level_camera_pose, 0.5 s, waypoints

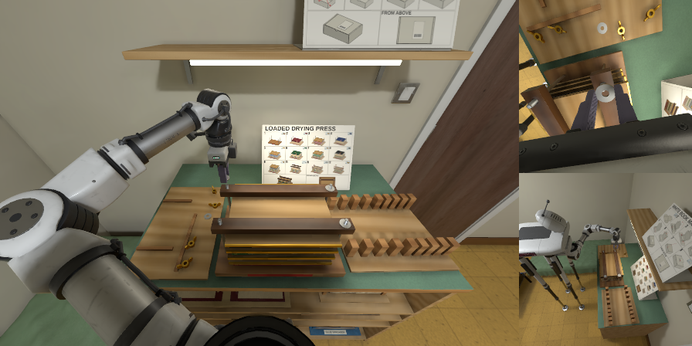R -112 372 448, -1 100 0, 3 0 100, 27. Base. Head 0 39. Camera 613, 0 63 78, 100 0 0
R472593362499600500503500600027 B500500500 E500500

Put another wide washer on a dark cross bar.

R476594360500600499503501600021
